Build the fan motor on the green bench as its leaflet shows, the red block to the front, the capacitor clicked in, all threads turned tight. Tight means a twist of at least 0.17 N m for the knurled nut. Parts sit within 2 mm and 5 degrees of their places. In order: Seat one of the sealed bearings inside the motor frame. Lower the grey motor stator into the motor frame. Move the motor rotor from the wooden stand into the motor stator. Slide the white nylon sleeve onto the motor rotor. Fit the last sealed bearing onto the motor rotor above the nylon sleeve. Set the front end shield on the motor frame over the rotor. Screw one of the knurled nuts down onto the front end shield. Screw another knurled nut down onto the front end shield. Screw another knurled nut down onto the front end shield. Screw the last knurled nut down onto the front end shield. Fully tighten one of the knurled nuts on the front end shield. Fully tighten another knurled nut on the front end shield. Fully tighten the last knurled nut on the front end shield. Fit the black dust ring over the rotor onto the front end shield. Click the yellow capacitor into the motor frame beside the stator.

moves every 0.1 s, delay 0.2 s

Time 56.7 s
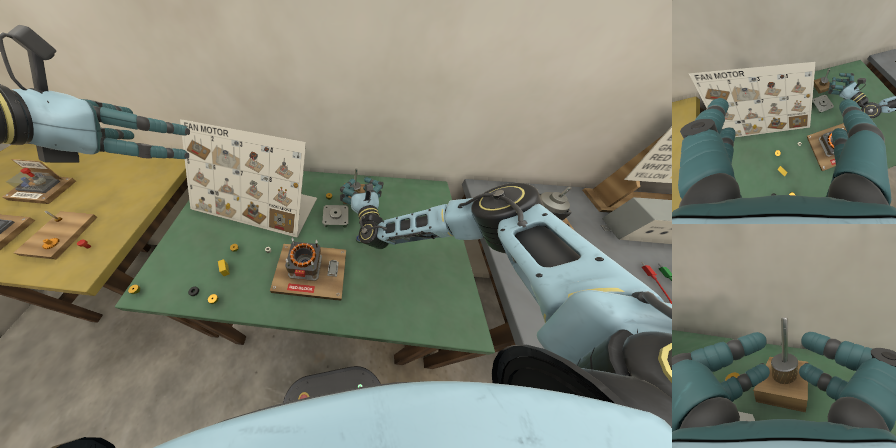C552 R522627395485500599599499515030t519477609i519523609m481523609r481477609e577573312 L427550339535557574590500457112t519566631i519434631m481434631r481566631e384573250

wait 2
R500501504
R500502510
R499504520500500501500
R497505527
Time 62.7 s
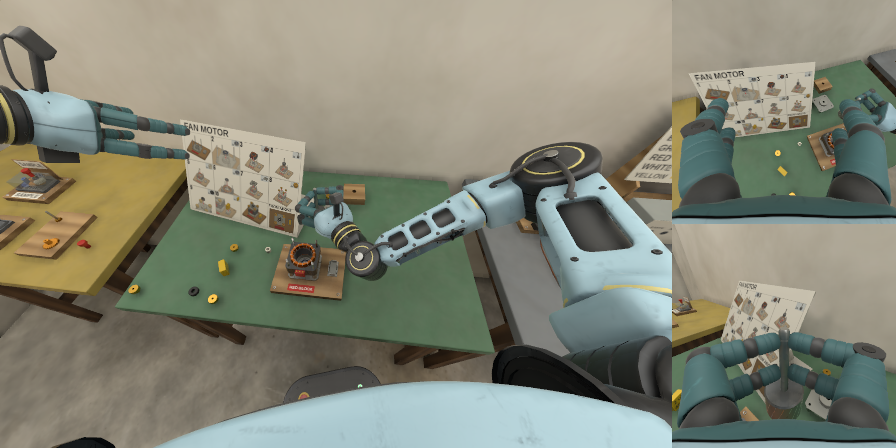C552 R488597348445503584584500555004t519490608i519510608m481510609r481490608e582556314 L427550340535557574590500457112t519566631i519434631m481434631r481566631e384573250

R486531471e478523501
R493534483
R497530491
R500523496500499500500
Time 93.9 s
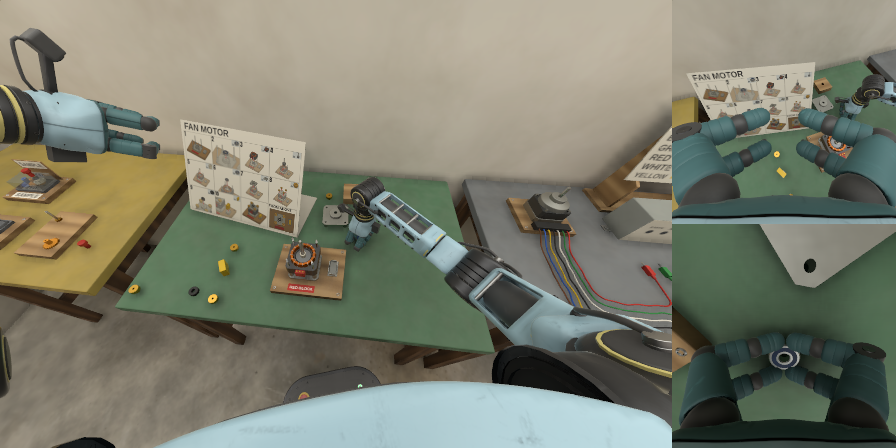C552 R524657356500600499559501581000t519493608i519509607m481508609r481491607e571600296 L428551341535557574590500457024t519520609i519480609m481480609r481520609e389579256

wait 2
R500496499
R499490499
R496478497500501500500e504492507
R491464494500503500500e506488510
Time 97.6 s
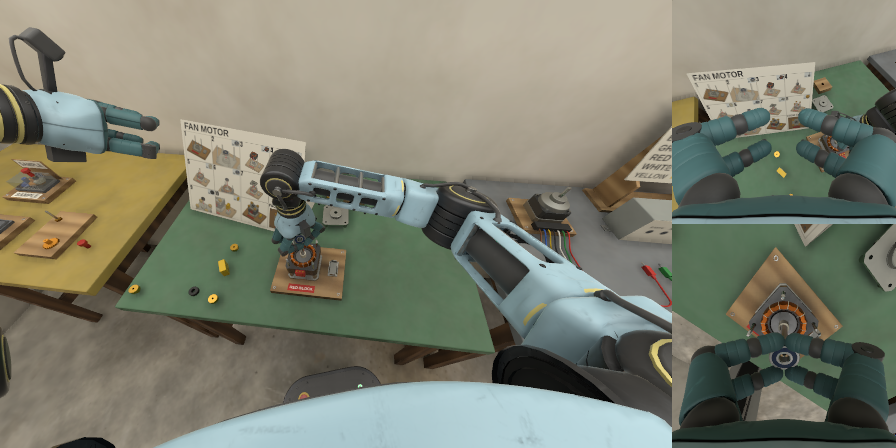C552 R481620330500600500578499562000t519493609i519509607m481508609r481491607e555574313 L428551341535557574590500457024t519520609i519480609m481480609r481520609e389579256

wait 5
R502500499
hold
hold
hold
hold
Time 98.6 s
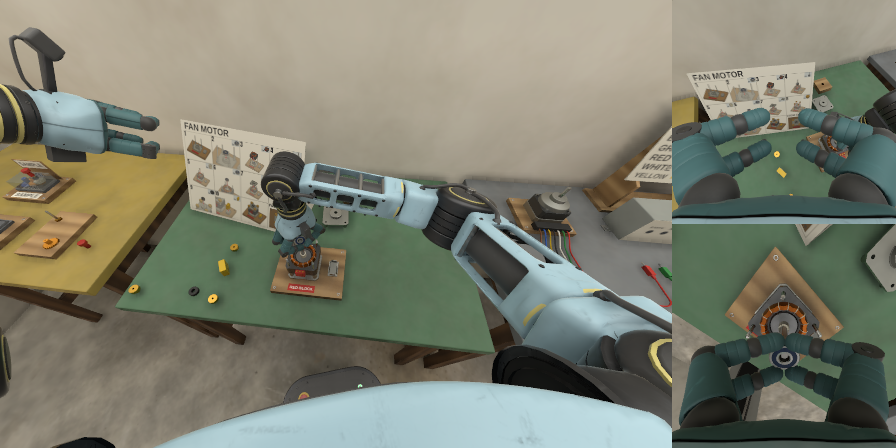C552 R481620330500600500578499562000t519493609i519509607m481508609r481491607e556574313 L428551341535557574590500457024t519520609i519480609m481480609r481520609e389579256

hold
R501502499
R501506499
R501513499
R501520499
R501524499
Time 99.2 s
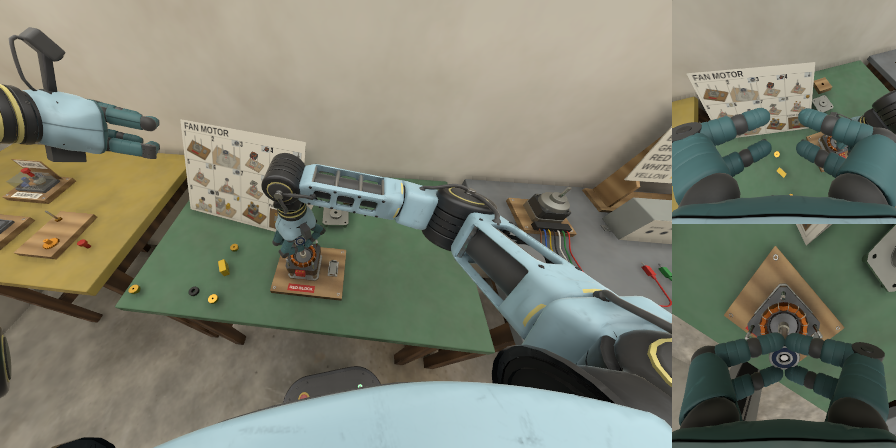C552 R481622330500600500578499562000t519493609i519509607m481508609r481491607e556574313 L428551341535557574590500457024t519520609i519480609m481480609r481520609e389579256

R501525499
R502523499
R502519499
R502513499
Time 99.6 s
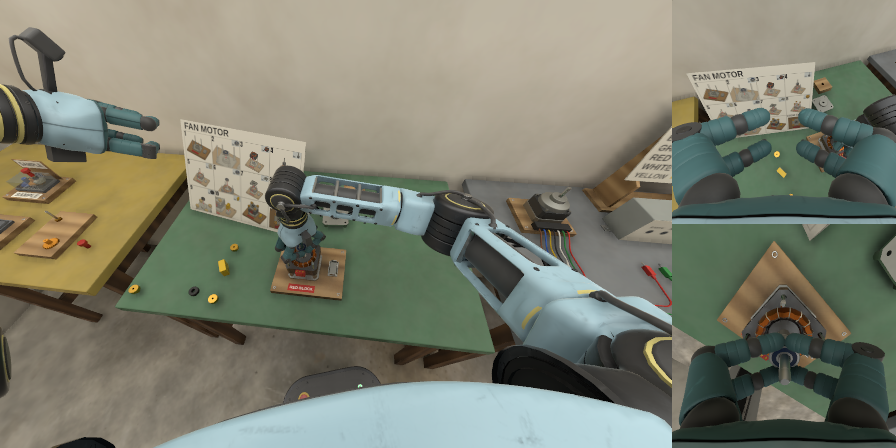C552 R481629329501600500578499562000t519493609i519509607m481508609r481491607e556577312 L428551341535557574590500457024t519520609i519480609m481480609r481520609e389579256

R501508499
R501504499
hold
hold
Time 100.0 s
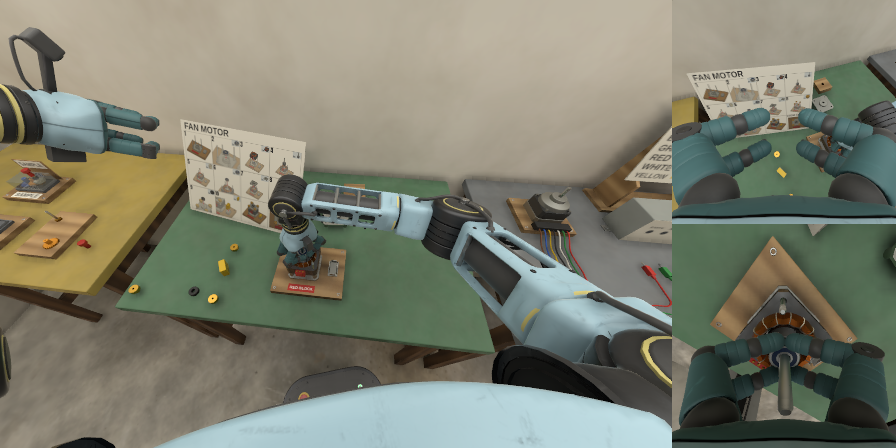C552 R481633330500600500578499562000t519493609i519509607m481508609r481491607e556579312 L428551341535557574590500457024t519520609i519480609m481480609r481520609e389579256

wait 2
Rt500501498i500499499m500497497r500501499
Rt500496500i500503501m500502499r500497501
Rt500492501i500506502m500506501r500494502
Rt500493501i500506502m500506501r500494502
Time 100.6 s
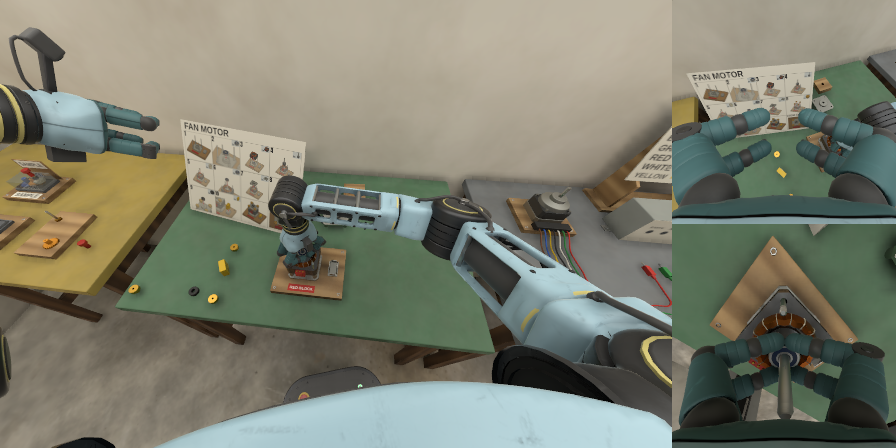C552 R481634330500600500578499562001t519492608i519509607m481509609r481491607e556579311 L428551341535557574590500457024t519520609i519480609m481480609r481520609e389579256

Rt500494500i500506502m500506500r500494502
Rt500497500m500504500r500497501
Rt500499500i500501500m500501500r500499500
Rt500501500
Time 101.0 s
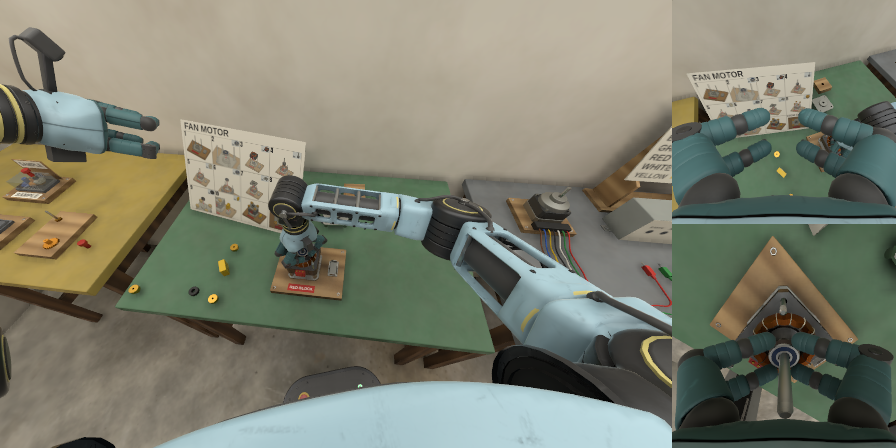C552 R481634330500600500578499562014t519485609i519515609m481515609r481485609e556579311 L428551341535557574590500457024t519520609i519480609m481480609r481520609e389579256

Rm500499500
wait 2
R501494499
R502486499
R502472499500500501500
R504460500500499502500t500494500i500505500m500506500r500494500
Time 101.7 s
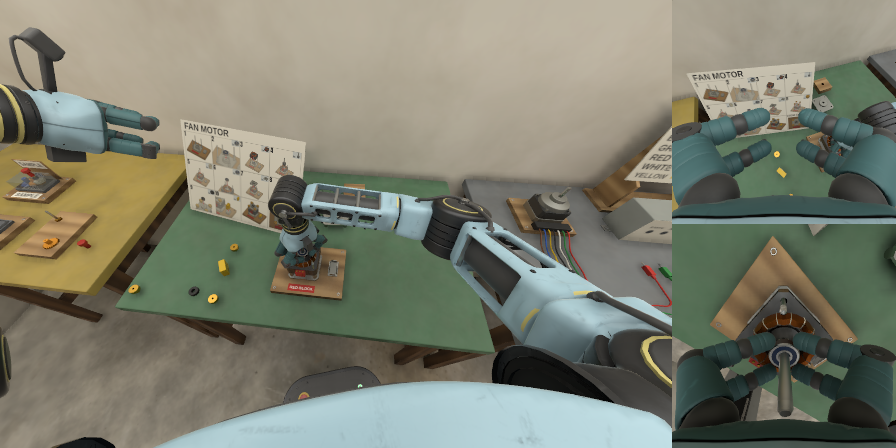C552 R481632330500600501578499562014t519485609i519516609m481515609r481485609e556578312 L428551341535557574590500457024t519520609i519480609m481480609r481520609e389579256

R510453501501496507500t500485505i500515505m500515505r500485505
R518454503501492513500t500475516i500527520m500527520r500473520
R530464506503487521500t500466521i500533521m500533521r500467521
R540476508504482528500t500470516i500531516m500531516r500469516e577509485
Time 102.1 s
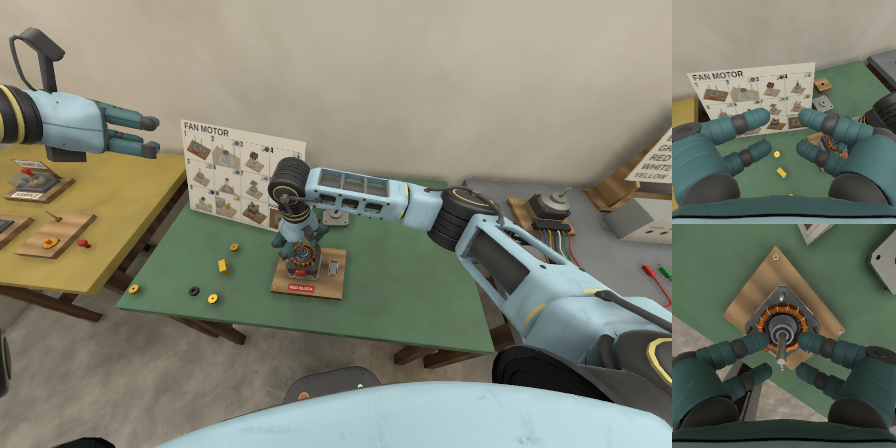C552 R483621330496600501577502564031t519476612i519523612m481523612r481477612e558575313 L428551341535557574590500457024t519520609i519480609m481480609r481520609e389579256

R547489510506479533500i500521506m500521506r500479506
R551499510508478535500t500492501
R553508510511478535500
R554515510514479534500t500499500
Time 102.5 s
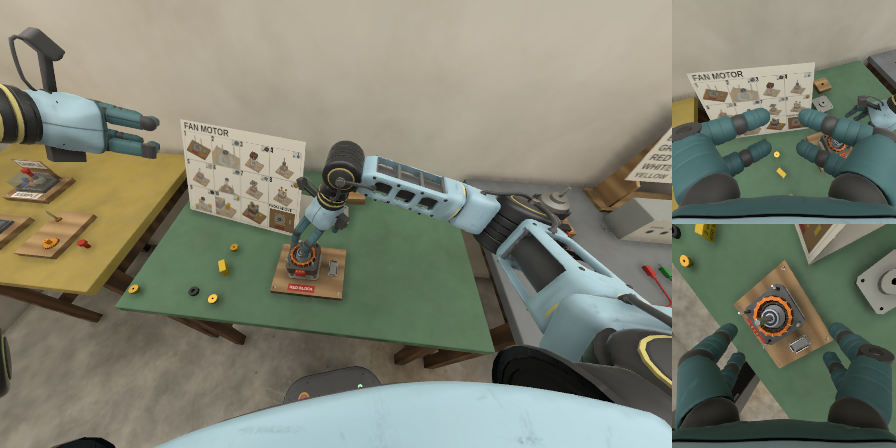C552 R493614333467594501560520577097t519443631i519556631m481556631r481444631e579576310 L428551341535557574590500457024t519520609i519480609m481480609r481520609e389579256

R555524511517478529500
R555533512520478523500
R551542513522477515500
R545546511522478508500
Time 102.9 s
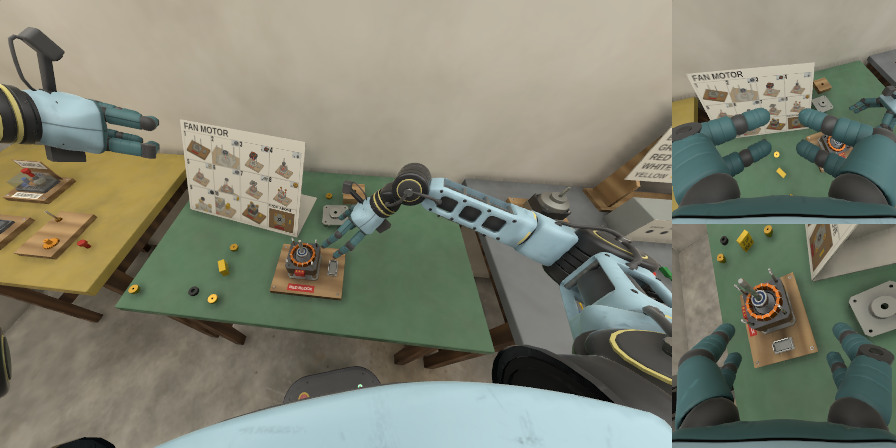C552 R508618336436577501531524592102t519441631i519559631m481559631r481441631e605579294 L428551341535557574590500457024t519520609i519480609m481480609r481520609e388579256

R534541508519482503500
R523532505514487501500 L500500499
R513519502509492500500
R506510500
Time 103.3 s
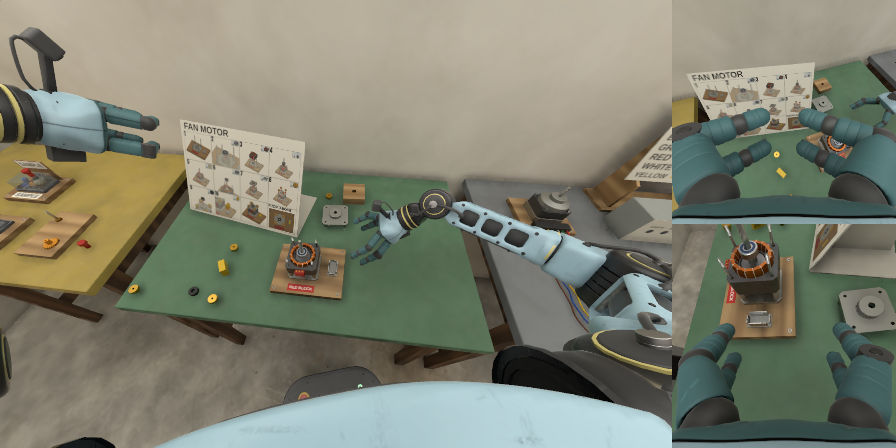C552 R522632340428569502507504600102t519441631i519559631m481559631r481441631e613580283 L428551341535557574590500457024t519520609i519480609m481480609r481520609e388579256

hold
hold
hold
hold
